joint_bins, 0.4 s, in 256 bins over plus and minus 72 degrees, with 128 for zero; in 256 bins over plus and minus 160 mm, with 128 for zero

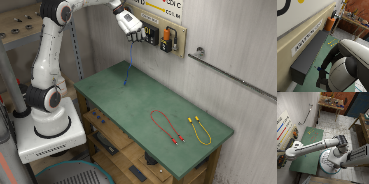R joints -40 24 81 -66 94 98, 634 285 283, 24 12 -96, 31 -95 -4, 0, tips 25 53 155, 26 77 157, 9 64 89, -14 60 80, -31 59 73. Torso joints 491. Base. Camera 67 -999 1049, 31 71 -63, 91 -41 -2

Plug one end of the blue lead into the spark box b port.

129 130 125 128 129 127 0 128 128 128 128 128 128 128 128 128 128 128 128 128 128 128 128 128 128 128
